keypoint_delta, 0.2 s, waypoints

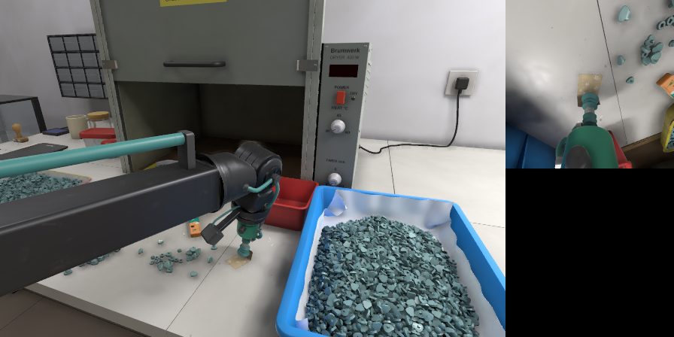R -21 365 470, -12 98 15, -88 -18 44, 40. Camera 373, -1 37 93, 100 1 0

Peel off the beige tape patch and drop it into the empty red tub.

R501501500500500499500500499
